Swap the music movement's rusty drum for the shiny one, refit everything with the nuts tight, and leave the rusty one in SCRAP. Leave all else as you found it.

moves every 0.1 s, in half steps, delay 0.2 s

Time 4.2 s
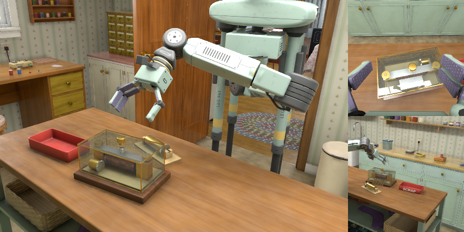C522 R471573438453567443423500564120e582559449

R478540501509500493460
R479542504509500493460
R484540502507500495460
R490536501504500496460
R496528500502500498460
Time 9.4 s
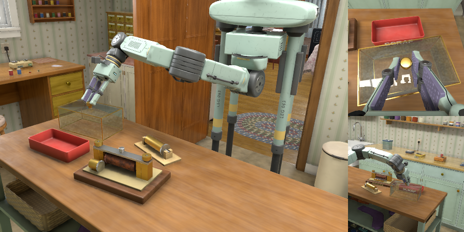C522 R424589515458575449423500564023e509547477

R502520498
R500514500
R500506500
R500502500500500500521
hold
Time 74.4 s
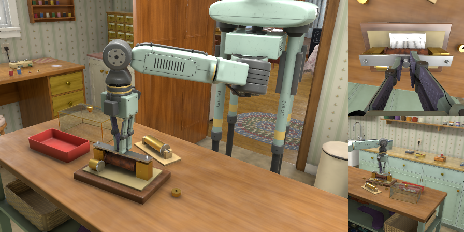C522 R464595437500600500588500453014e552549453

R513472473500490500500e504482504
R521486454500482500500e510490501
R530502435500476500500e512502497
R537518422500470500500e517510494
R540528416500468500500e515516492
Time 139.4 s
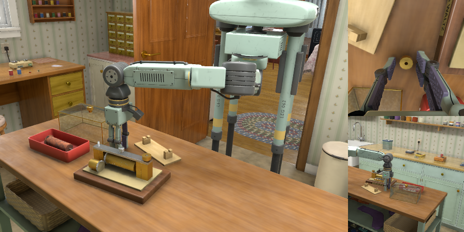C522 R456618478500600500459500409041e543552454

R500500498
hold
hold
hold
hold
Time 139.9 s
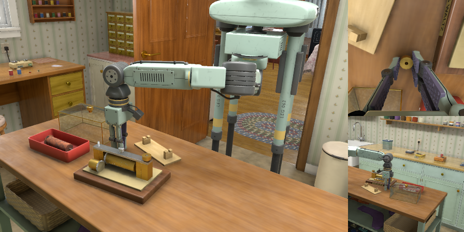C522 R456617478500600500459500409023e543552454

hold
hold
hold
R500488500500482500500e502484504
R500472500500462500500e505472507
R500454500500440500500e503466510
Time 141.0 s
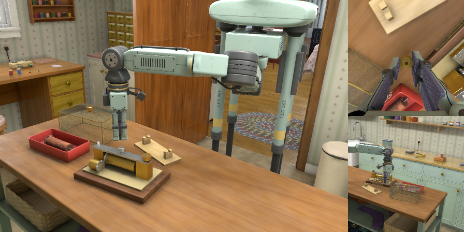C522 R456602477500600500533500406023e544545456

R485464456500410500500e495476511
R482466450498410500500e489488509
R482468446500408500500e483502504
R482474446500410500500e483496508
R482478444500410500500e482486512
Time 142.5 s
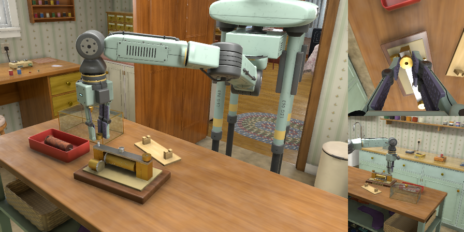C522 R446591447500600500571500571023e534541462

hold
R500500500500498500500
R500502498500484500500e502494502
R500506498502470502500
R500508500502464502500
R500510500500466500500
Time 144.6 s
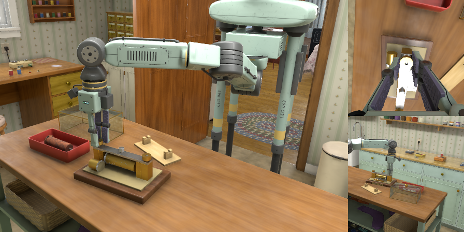C522 R446596447500600500539500592023e535542461

R500500500500612500500
R500500500500610500500e498512496
R500500500500614500500
R500500500498612500500e500512496
R500500498500614500500
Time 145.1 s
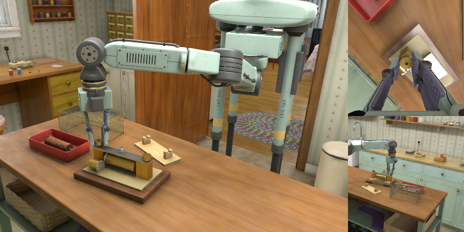C522 R446596447500600501597500525023e535545460

R500500498500612500500e500510498
R500500498500612502500
R500500498500610502500
R500500498500612500500e498510498
R500500498500610502500
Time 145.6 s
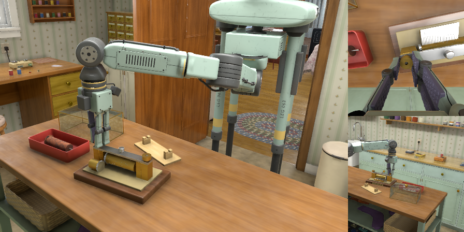C522 R446596447500600501562501422023e534550459

R500500498500614502500e502508496
R500500496498614500500
R500500496498612500500e498508498
R500500496500612500500
R500500496500610502500e500506498
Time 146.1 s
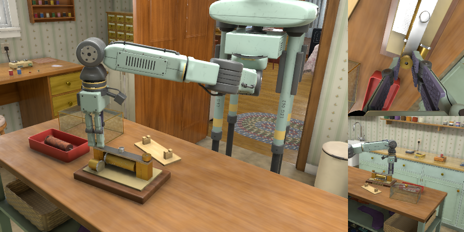C522 R446596447500600500474500403023e534552458

R498500496500612502500
R498500496498612502500e498506498
R498500498498612502500
R498500498498612502500e500504498
R498500498498612502500
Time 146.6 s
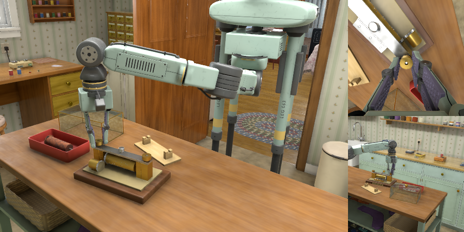C522 R446596447500600501401500483023e533555457

R498500498500612502500e502504498
R498500498500610500500
R498500498500604502511
R498500498500566502500e498500500
hold
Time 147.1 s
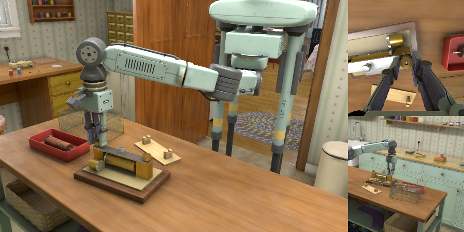C522 R446596447500600501428500569023e533556457

R500500502500504500500
R500500502500492500500
R500500500500454500500
R500500500500412500500
R500500500500392500500e502492500
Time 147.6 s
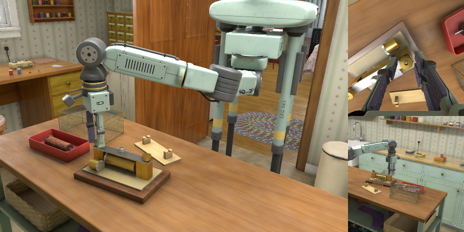C522 R446596447500600500445500584034e533556457

R500500500500390500500
R500498500500386500500e502488502
R500500500500390500500
R500500498500390500500e500490502
R500500500500390500500
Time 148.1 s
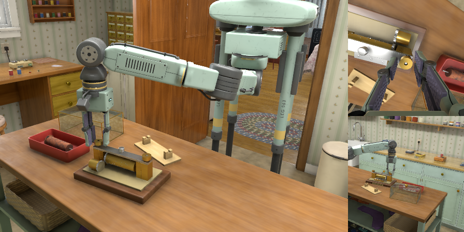C522 R446596447500600500400500499034e534554458

R500500500500388500500e500490502
R500500500502388500500
R500498500502386500500e502490502
R500500500500386500500
R500500500500388500500e502488502
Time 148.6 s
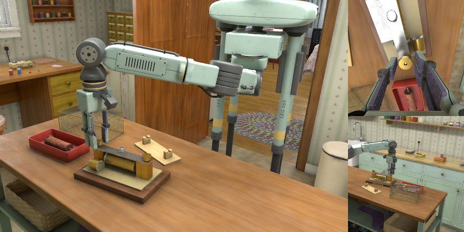C522 R446596447500600501449500414034e534552458

R500502500500388500500
R500500500500390500500e502488502
R500500502500390500500
R500498500500386500500e502488504
R500500500500388500500
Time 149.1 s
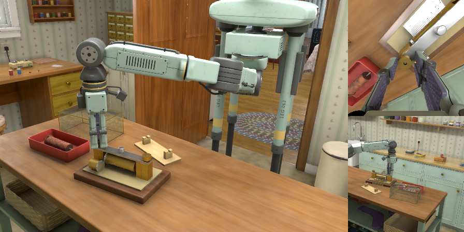C522 R446596447500600500539500408034e534550458

R500500500500390500500e502486504
R500500500500388500500
R500498500500388500500e504484504
R500500500502390502500
R500500500500388502500e504484504
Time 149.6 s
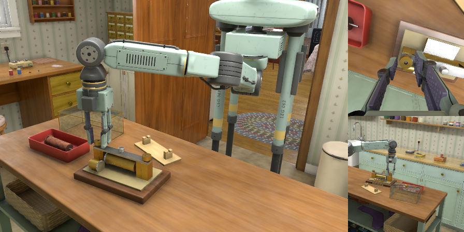C522 R446596447500600500599500488034e534547459

R500500500500390500500
R500498500500386500500e499482508
R500500500502394500500
R500500500500434500500
R500500500500476500500
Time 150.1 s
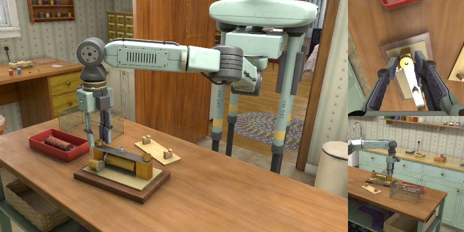C522 R446596447500600500553500585034e535542461

hold
R500500500500500500486
hold
hold
hold
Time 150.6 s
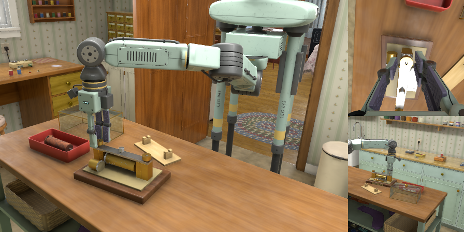C522 R446596447500600500536500593033e535542461

hold
hold
R500500500500546500500e500502498
R500500500500592500500
R500500500500610500500e501514494
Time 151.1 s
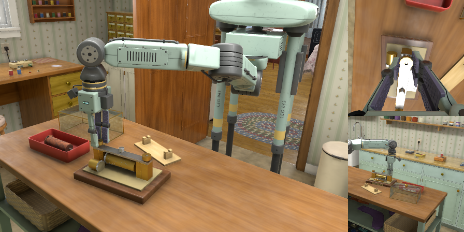C522 R446596447500600500540500592023e535542461

R500500498500610500500
R500500498500612500500e498514496
R500500498500610500500
R500500498500612500500e500512496
R500500498500612500500
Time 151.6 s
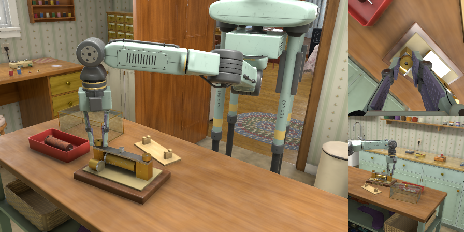C522 R446596447500600501600500504023e535546459

R500500498498612500500e500508498
R500500498498612500500
R500500498500612500500
R500500498500610500500e500508498
R500500496500610502500
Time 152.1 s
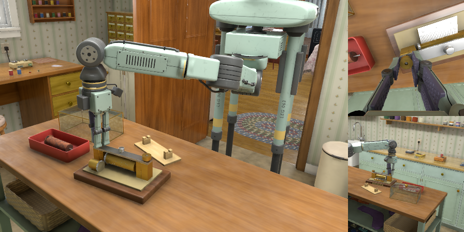C522 R446596447500600500562500422023e534549459

R500500496500610502500
R500500496498614500500e498508498
R498500498498610500500
R498500498498610502500e500506498
R498500498500614502500
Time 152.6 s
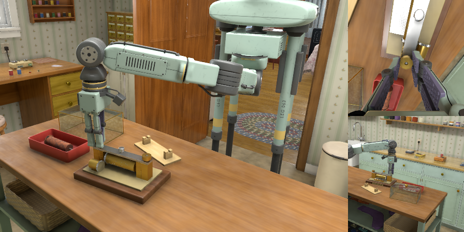C522 R446596447500600501456501410023e534552458

R498500496500614500500e500506500
R498500498498610500500
R498500498498610502500e500504498
R498500498500612502500
R498500498500612502500e502506498
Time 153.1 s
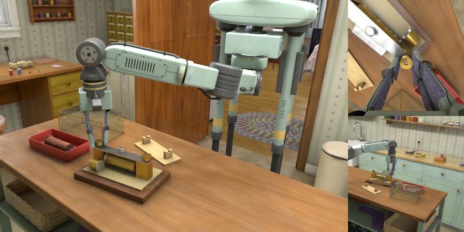C522 R446596447500600500400500493023e533554457

R498500498500612500500
R498500498500610500500e500506500
R498500500500604502511
R498500500500566502500
R500500500500526500500
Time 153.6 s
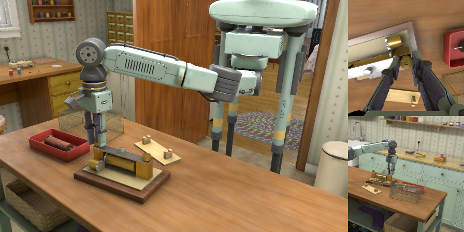C522 R446596447500600500441500581025e533556457

hold
R500500500500492500500
R500500500500452500500e502490502
R500500500500412500500
R500498500500392500500
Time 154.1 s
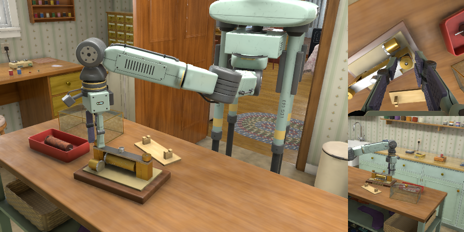C522 R446596447500600500439500580035e533556457

R500500500500388500500e502492500
R500500500500388500500
R500500500500388500500e506492501
R500500500500386500500
R500500500500388500500e502490502
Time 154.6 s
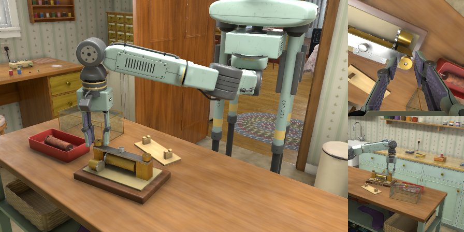C522 R446596447500600500400500500035e533555457

R500500500500390500500
R500500500500390500500e502492502
R500500500502388500500
R500500500502390500500e502490502
R500500500500386500500
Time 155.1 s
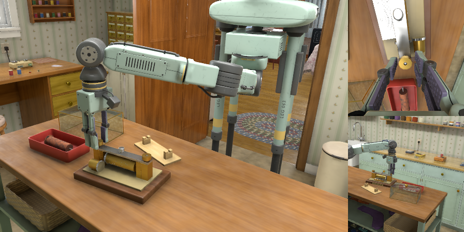C522 R446596447500600500458500409035e534552458

R500498500500390500500e502488502
R500500500500390500500
R500500500500386500500e502488502
R500500502500386500500
R500498500500390500500e502486504
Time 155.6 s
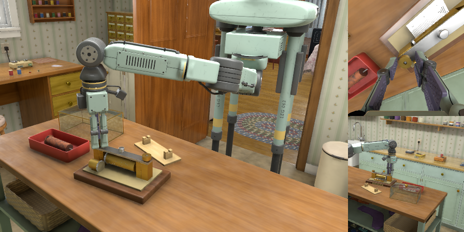C522 R446596447500600500549500413035e534550458

R500500500500388500500
R500500500500390500500e504486504
R500500500500390500500
R500500500500388500500e504486504
R500500500500386502500
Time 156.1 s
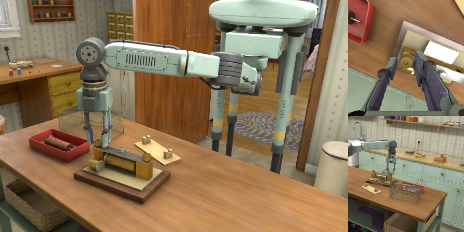C522 R446596447500600500600500507035e534546459

R500500500500388502500e504484504
R500500500502390500500
R500500500502396500500e499486506
R500500500500436500500
R500498500500478500500
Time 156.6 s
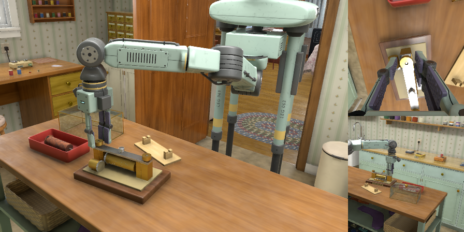C522 R446596447500600501553500585035e535543460

R500500500500496500500
R500500500500500500486
hold
hold
hold
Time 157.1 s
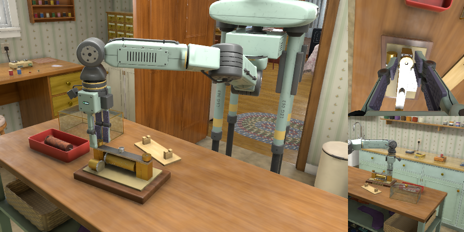C522 R446596447500600500536500593031e535542461

hold
hold
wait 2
R500500498500546500500
R500500498500592500500e500510496
R500500498500610500500
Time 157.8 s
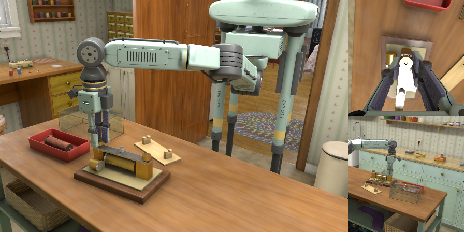C522 R446596447500600500548500588024e535543461

R500500498498610500500
R500500498500610500500e500512496
R500500498500610500500
R500500498500612500500e500512496
R500500498498614502500
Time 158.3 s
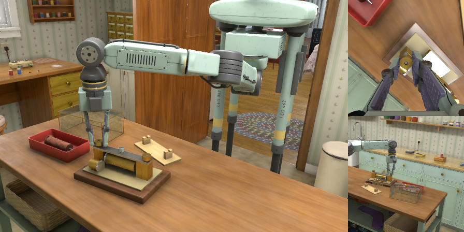C522 R446596447500600501599500515024e535546460

R500500498500612500500e500510498
R500500498500612500500
R500500498498612500500
R500500498498610500500e500508498
R500500498500612500500
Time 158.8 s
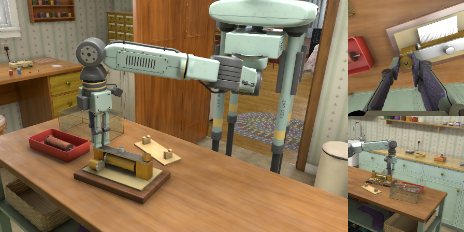C522 R446596447500600500554500416023e534550458

R500500498500612500500e502508498
R500500498500610500500
R500500498500610500500e500504500
R500500498498612502500
R500500498498612502500
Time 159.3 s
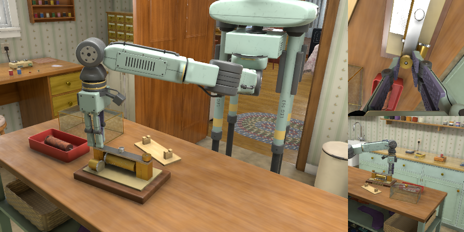C522 R446596447500600501456501410023e534552458

R500500498500610500500e500510498
R500500498500612500500
R500500498498612500500e498504500
R498500498498612500500
R498500498500614500500e498500502
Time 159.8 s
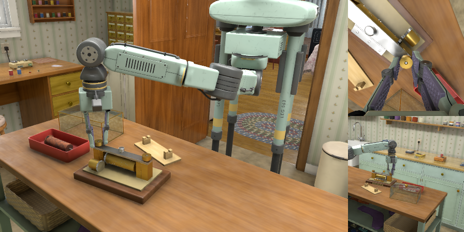C522 R446596447500600501402500482023e534555457

R498500498500614500500
R498500498500612502500
R498500498500606502511e500506498
R498500498498566502500
hold
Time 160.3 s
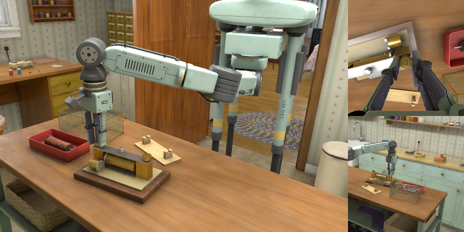C522 R446596447500600501435499576024e533556457

hold
R500500500500492500500
R500500500502456500500
R500500500502414500500e500496500
R500502500500394500500
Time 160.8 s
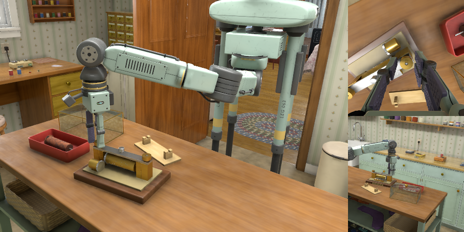C522 R446596447499600500440499580035e533557457

R500500500500390500500e500488502
R500500500500392500500
R502498500500392500500
R500500502500390500500e504494500
R500500500502390500500
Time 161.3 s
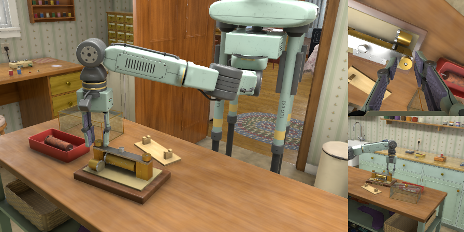C522 R446596447500600500400500493035e534555457

R500498500502392500500e502488502
R500500500500394500500
R500500500500390500500
R500500500500390500500e502490502
R500500500500390500500
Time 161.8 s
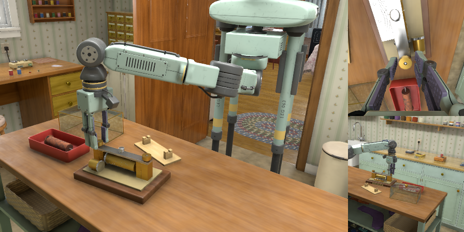C522 R446596447500600500453500412035e534553458

R500498500500394500500e500486504
R500500500502392500500
R500500500502390500500e502490502
R500500500500390500500
R500500500500392500500e502490502
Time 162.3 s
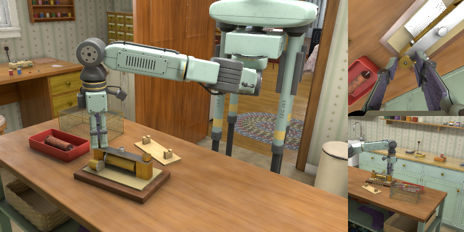C522 R446596447500600500551501414035e534550458

R500500500500392500500
R500500500500398500500e502486504
R500500500500434500500
hold
hold
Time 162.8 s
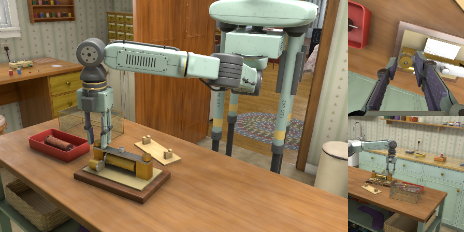C522 R446596447500600500599500484035e534547459

R500500500500500500481
hold
hold
hold
hold
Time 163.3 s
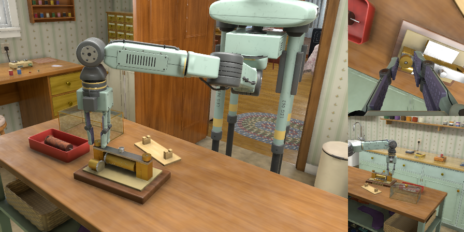C522 R446596447500600500599500485024e534547459

hold
hold
hold
R500500500500544500500
R500500500500590500500e500508498
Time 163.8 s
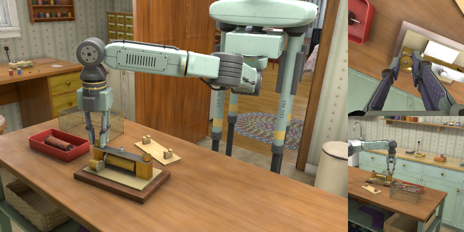C522 R446596447500600500599500485023e534547459

R500500500500608500500
R502500500500606500500
R502500498500608500500e500510496
R502500498500610500500
R502500498500610500500e500508498
